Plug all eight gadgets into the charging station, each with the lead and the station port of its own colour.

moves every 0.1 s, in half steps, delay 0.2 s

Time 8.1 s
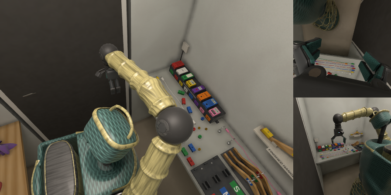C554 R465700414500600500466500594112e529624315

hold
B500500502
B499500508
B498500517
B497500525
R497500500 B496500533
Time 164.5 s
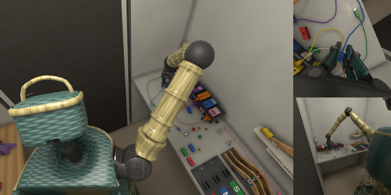C554 R554762470500600500410500544016e559617389

R588504462500538500500
R588508464500536497500
R584522466500538497500
R580536471498538499500e527520499
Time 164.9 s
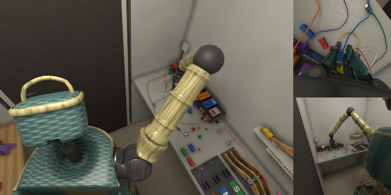C554 R573762462499600500427499568016e566615382

R564554481500534500500e525532514
R541572492500528500500e514542533
R524574502500520497500e506546542
R515562507500510497500
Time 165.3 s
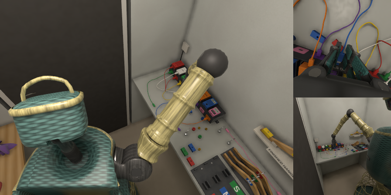C554 R589772457499600500447500585016e571620382

R513540509
R515522504
R513508506
R509500508
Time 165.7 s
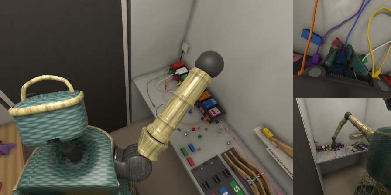C554 R593784458500600499453501588016e573629389

R505498504
hold
hold
hold
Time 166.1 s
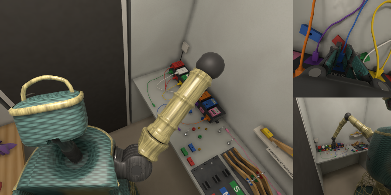C554 R595785459500600499453501588016e575631389

R503500505500502500500
R508500509
R511500509
R509500505
R507500504
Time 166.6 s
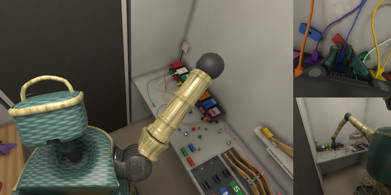C554 R596785460500600499454501589016e575631390

R509498505
R509498505
R510500506
R513500506
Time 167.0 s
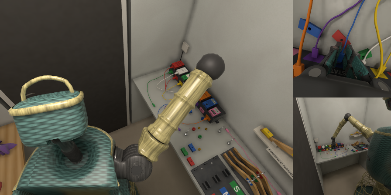C554 R598785461500600500454501589016e576632390

R516500509
R522502511
R525502514
R525502514
